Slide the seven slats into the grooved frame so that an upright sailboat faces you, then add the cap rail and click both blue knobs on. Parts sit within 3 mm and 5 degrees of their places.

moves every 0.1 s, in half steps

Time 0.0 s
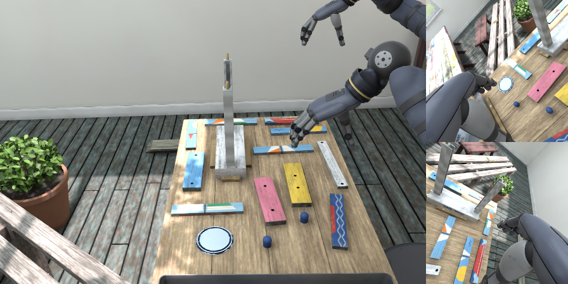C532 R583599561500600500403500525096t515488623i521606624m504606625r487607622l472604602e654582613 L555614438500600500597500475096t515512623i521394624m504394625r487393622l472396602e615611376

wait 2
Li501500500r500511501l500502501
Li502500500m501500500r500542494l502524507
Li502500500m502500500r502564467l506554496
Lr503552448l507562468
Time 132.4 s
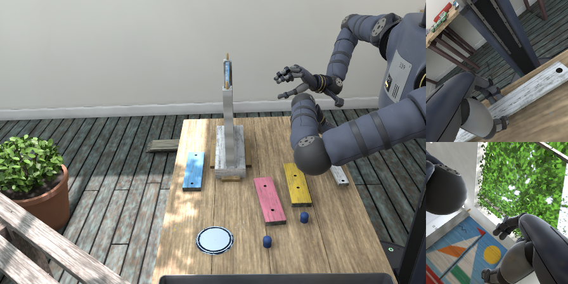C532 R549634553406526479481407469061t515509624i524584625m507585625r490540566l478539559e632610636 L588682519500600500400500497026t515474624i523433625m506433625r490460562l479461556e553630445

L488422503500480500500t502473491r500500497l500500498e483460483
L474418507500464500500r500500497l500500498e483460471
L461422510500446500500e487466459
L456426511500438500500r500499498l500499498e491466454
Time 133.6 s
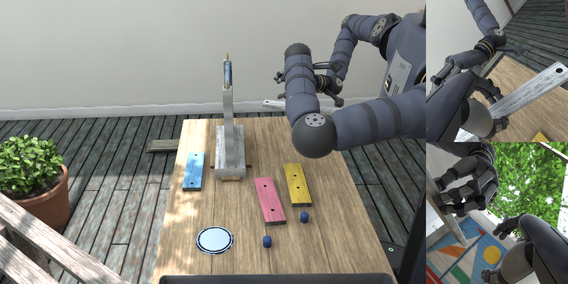C532 R549634553406526479482407469061t515509624i524584625m507585625r490540566l478539559e632610636 L563635526500600500470500404026t515474624i523433625m506433625r490458556l478458551e547604426

L456430511500436500500
L456430511500438500500
L457430512500438500500
L456430513500436500500
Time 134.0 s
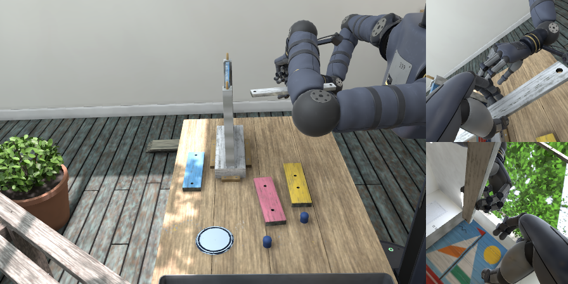C532 R549634553406526479481407469061t515509624i524584625m507585625r490540566l478539559e632610636 L554620528500600500516500401026t515474624i523433625m506433625r490458556l478458551e546590426

L454430512500436500500
L454434512500436500500
L452436512500436500500
L445442515499436502500e510432539
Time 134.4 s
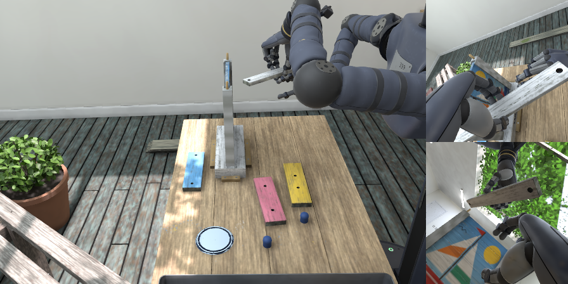C532 R549634553406526479481407469061t515509624i524584625m507585625r490540566l478539559e632610636 L543606531500600500559500419026t515474624i523433625m506433625r490458556l478458551e547577431

L438446517499436502500
L428454519500436500500
L421464521500438500500
L406478525500438500500
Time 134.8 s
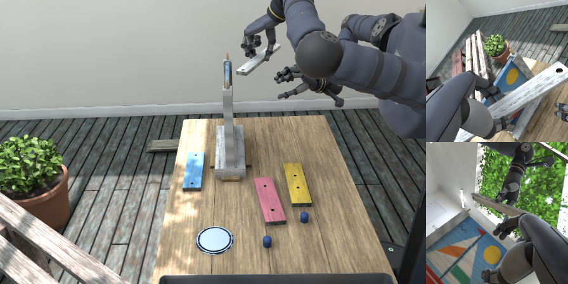C532 R549634553406526479481407469061t515509624i524584625m507585625r490540566l478539559e632610636 L528597535500600500589500454026t515474624i523433625m506433625r490458556l478458551e550566442

L396490527499438502500
L391500528500440503500e514490588
L399508527500446503500e517498588
L438520517502466501500
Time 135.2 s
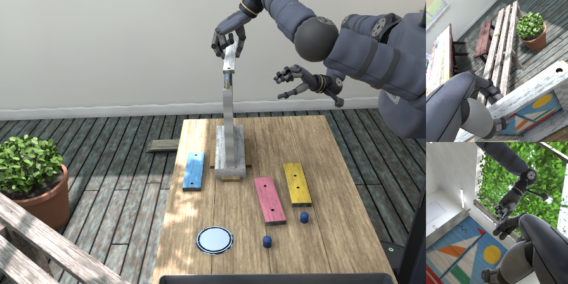C532 R549634553406526479481407469061t515509624i524584625m507585625r490540566l478539559e632610636 L506598541500600500600500494026t515474624i523433625m506433625r490458556l478458551e552564460

L478530505500488500500
L497522497
hold
L501502498
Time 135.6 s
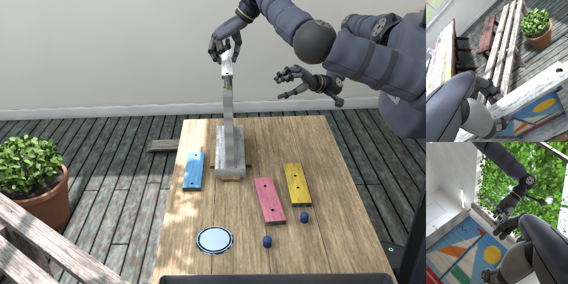C532 R549634553406526479481407469061t515509624i524584625m507585625r490540566l478539559e632610636 L505601541500600500600500496026t515474624i523433625m506433625r490458556l478458551e552566463

hold
Rt500504500i500495500m500496500
Rt500510500m500495500 L500504500502502501500
Rt500505500i500495500m500495500 L501508498
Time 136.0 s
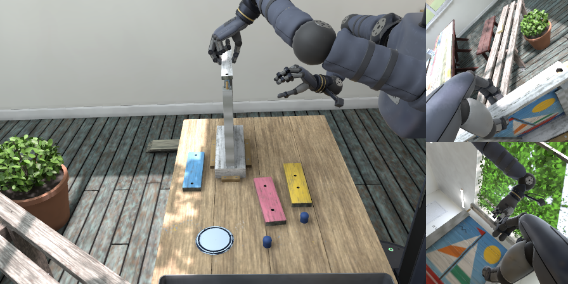C532 R549634553406526479481407469051t515514624i524580625m507581625r490540566l478539559e632610636 L505602541500600501600500495026t515474624i523433625m506433625r490458556l478458551e552566462

Rt500504500i500495500m500495500 L503512500503502500500
Rt500503500i500495500m500495500 L502514501t501474491r500499499
Rt501506499i500498500m500497499 L500516500
R501500496t500502500i500498500m500497500 L500520500
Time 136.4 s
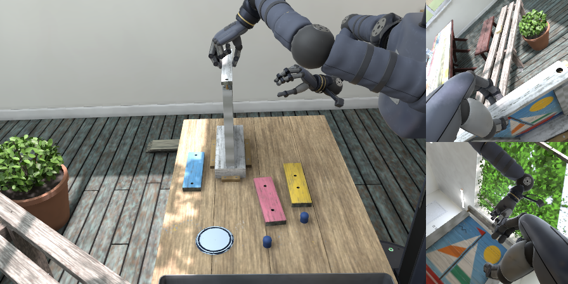C532 R549634553406526479481407469042t515519624i524576625m507576625r490540566l478539559e632610636 L505605541500600502600500495026t515474624i523433625m506433625r490457556l478458551e551568461

R502508478500494500500t500506499i499496500m500496499r500500499 L500522500
R501518457502488501500t501514498i499491499m500492499r500500497l501501498 L501522498
R502530430500482503500t500499500i500501500m500501500r500500501l501500500 L501518498
R503540407500478503500i501503500m500503501r500500501 L500514500
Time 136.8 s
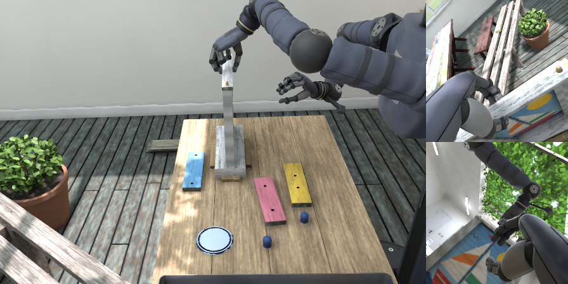C532 R550638541408524470486406468032t515525623i523572625m507572625r490540565l479539559e629617634 L505609541500600502600500495026t515474624i523433625m506433625r490457555l478458551e550570460

R504544396503474500500e448578463 L500508500500502500500
R505544391504474495500e446570459
R502542392506476489500
R501540390508478483500
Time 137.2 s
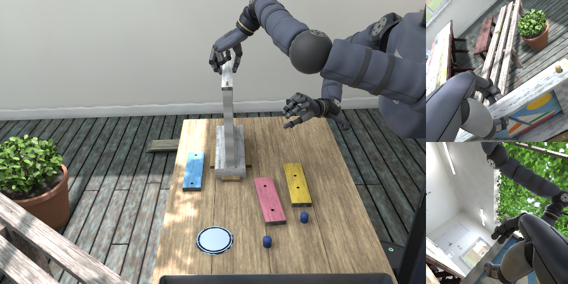C532 R551646521414528457488408463041t515519624i524575625m507575625r490540566l479539559e618634625 L505610541500600502600500494026t515474624i523433625m506433625r490457555l478458551e550571460

R501540390513480474500
R502538392518484468500e444550442
R502532399520486465500e427532441
R502530404522488463500e404508438
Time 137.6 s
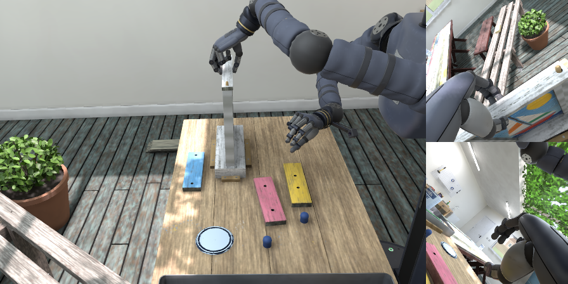C532 R551656495430553452473418450041t515519624i524575625m507575625r490540566l479539559e605644613 L505610541500600502600500494026t515474624i523433625m506433625r490457555l478458551e550571460

R499530409526490462500e387490430
R497530411531490458500e379474418
R499528412535490454500e377458404
R502528412539492452500e378442390
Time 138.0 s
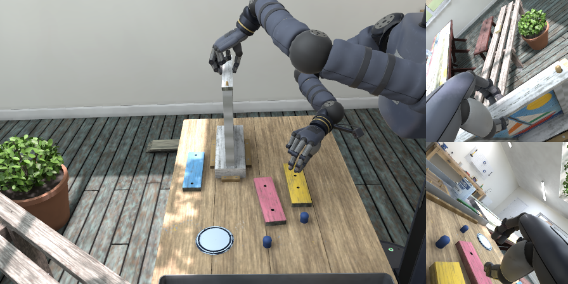C532 R551663477454580463455442431041t515519624i524575625m507575625r490540566l479539559e581640595 L505610541500600502600500494026t515474624i523433625m506433625r490457555l478458551e550571460

R500530413542494451500e390432378
R499530415542494451500e408426372
R498530416542494451500e431430372
R497536423539494454500e455446377
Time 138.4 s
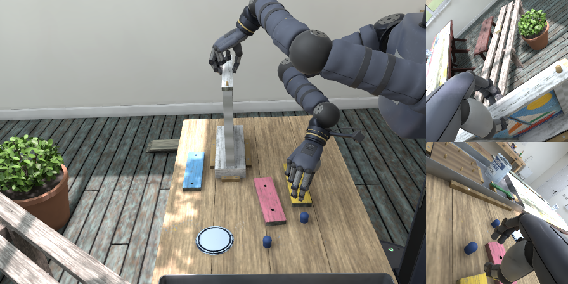C532 R552671460486598489446483418041t515519624i524575625m507575625r490540566l479539559e561626569 L505610541500600502600500494026t515474624i523433625m506433625r490457555l478458551e550571460

R500540436530494463500e477468397
R502540463518498478500e495494439
R502534488e503510477
R502520501
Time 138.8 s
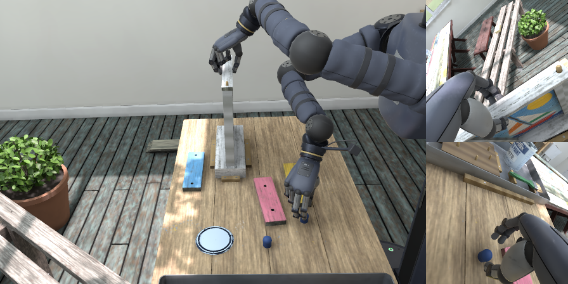C532 R553679453499600501446500416041t515519624i524575625m507575625r490540566l479539559e558623554 L505610541500600502600500494026t515474624i523433625m506433625r490457555l478458551e550571460

R500508503498500499500
hold
hold
Li498515495
Rt500502500i500499500m500498500 Lt501476493i499514496m500511496
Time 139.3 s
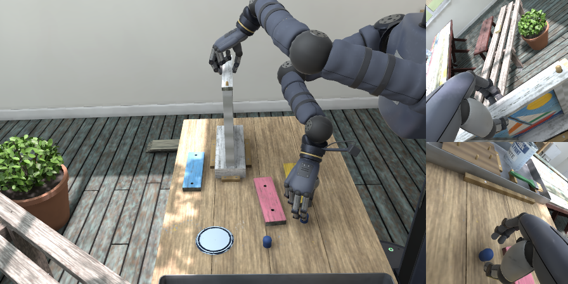C532 R553679453500600500446500416041t515519624i524575625m507575625r490540566l479539559e559623555 L505610541500600502600500494026t515474624i523433625m506433625r490457555l478458551e550571460

R502510501t500505500i500496500m500495500 Lt501489498i500506499m500505499
R502524504m500495500 Lt500501500i500499500m500499500
R500530503t500504500i500496500m500495500 Lt500502500i500498500m500498500
R500528503t500503500i500496500m500495500 Lt500503500i500497500m500497500
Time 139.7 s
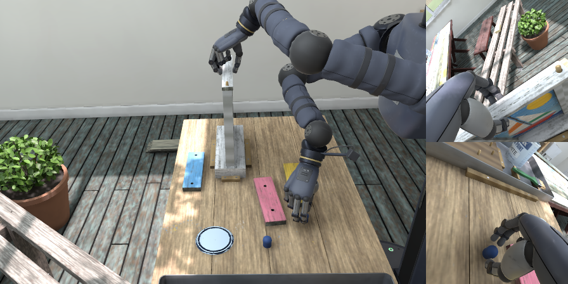C532 R553684454500600500446500416031t515524624i524570625m506569625r490540566l479539559e559626555 L505610541500600502600500494031t515477624i523431625m506431625r490457555l478458551e550571460

R500518500t500503500i500496500m500495500 Lt500503500i500496500m500496500
Rt500503500i500496500m500494500 Lt500508500i500492500m500491500r500501502l500501501
Rt500503500i500496500m500494500 Lt500506500m500493500r500502506l501502505
R503500500t500503500i500496500m500494500 Lr500501505l500502504
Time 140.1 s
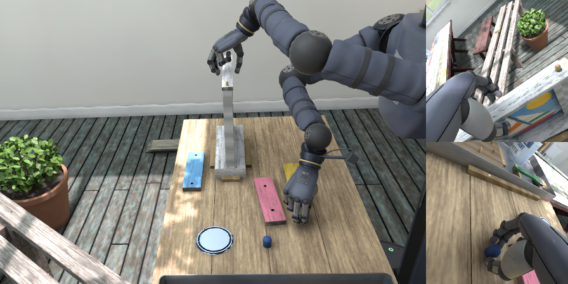C532 R553685454500600500446500416021t515527624i524565625m506562626r490540566l479539559e560627555 L505610541500600502600500494045t515483625i523424626m506423625r490459559l478460554e550571460

Rt500504500i500496500m500494499 Lr500501507l501502504
Rt500504500i500496500m500494499 Ll500501504
R500500500t500499500i500496500m500499500 Lr500501504l501501504
Ri500495500 Lr500500502l500500503
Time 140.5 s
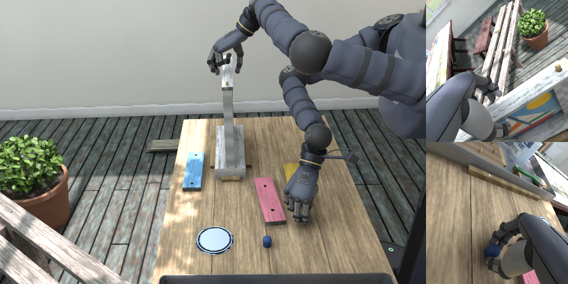C532 R553685454500600500446500416017t515527625i524561625m507559626r490540566l479539559e560627555 L505610541500600502600500494046t515484624i523423626m506423625r490460565l479461558e550571460

Rt500504499i499499500m500498499 Lm500499500
Rt501516496i498496498m499493497r500501498l500500499 L500490500r500500501
R500498500t502522494i498494497m499490496r500500497l500500497 L500474500
R500488500t501518495m499492496 L499462482e504476485
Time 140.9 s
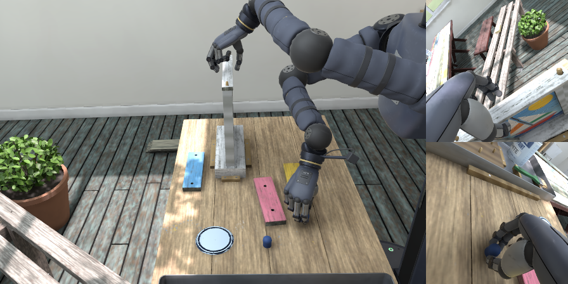C532 R553685454500600500446500416013t516531624i523561625m506557625r490540564l479539557e560627555 L505607541500600502600500494047t515484625i523423626m506422625r490460566l478461559e550570461

R500472500t501518495i499491497m500491496r500500497 L498456458e501472460
R499448504t501517495i499490497r500500497l501501497 L494466424e495480429
R495426509 L493486400e492494404
R486412530500502500500r500500497 L492498386
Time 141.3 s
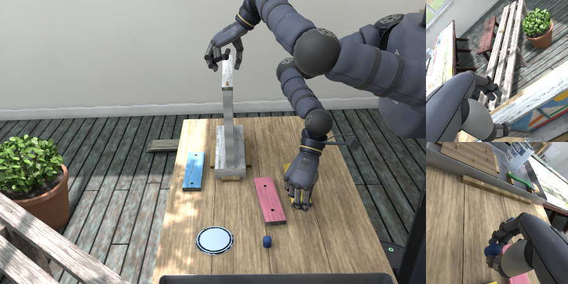C532 R552673456500600500446500416013t516531624i525561625m507557625r490540561l479540554e558621556 L504601524500600502600501494047t515484625i523423626m506422625r490460566l478461559e550566447

R479406552500504500500r500501497l500500498 L493500384
R475404567500506500500t501519493i497490496m499490495l500500498e489434565 L493500387
R474404571500506500500t501522492i497488496m499489494r500501498e494434565 L492500388
R472404570501506498500t502524491i497487496m499488494r500501498l500501499 L492500388498502499500
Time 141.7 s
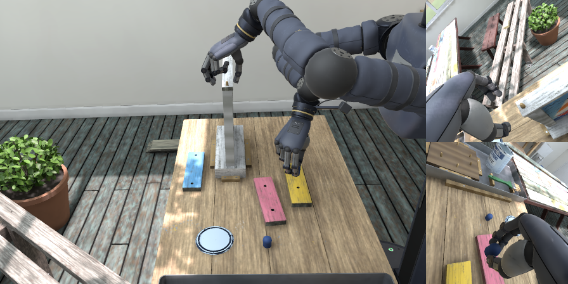C532 R547653470499600500442499418012t515532624i524561625m506557625r490541558l479540552e556609569 L502601500500600502600501494047t515484625i523423626m506422625r490460566l478461559e551568424

R472404567501506498500i498487495l500501499 L494500390e527510409
R472404567501506498500i498486495r499501499 L494500408e526504429
R472406570500506500500r499501499l500501499 L496500435
R471410577500506500500 L498500465
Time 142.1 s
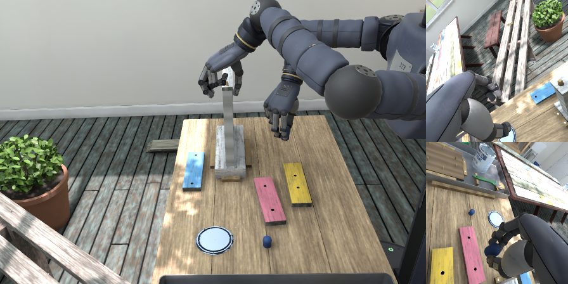C532 R541632484499600500439499421012t515532624i525561625m506557625r490542556l478541551e558597582 L501602482500600502600500493047t515484625i523423626m506422625r490460566l478461559e556570407

R469412580500506500500 L500500487497500500500
R466416583501506498500
R465422585501508498500t502523491i497487495r500501499
R466428588500508500500t501516495i497491497m499491496
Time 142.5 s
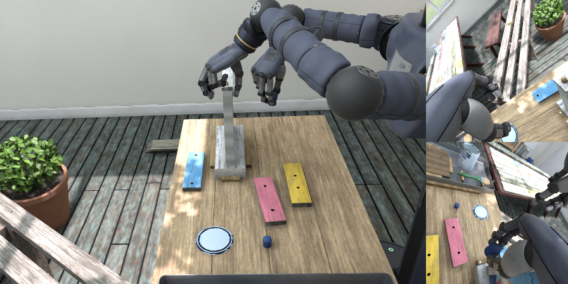C532 R534615502500600500435500424012t515532624i525561625m506557625r490543556l478542551e564589595 L501602481500600501600500493047t515484625i523423626m506422625r490460566l478461559e557571406

R465432592502508501500
R462436595502508501500e538474551
R461440597501508498500e538474546
R460448601501508498500
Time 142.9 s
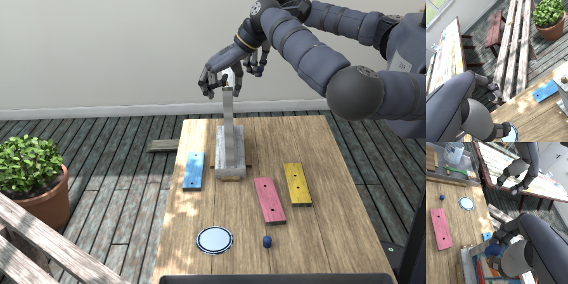C532 R526602523500600500430500428012t515531624i524561625m506557625r490543556l478542551e572584607 L501602481500600501600500493047t515484625i523423626m506422625r490460566l478461559e557571406

R457458604500510500500
R458470607500510500500
R455478610500510500500
R455490610500510500500
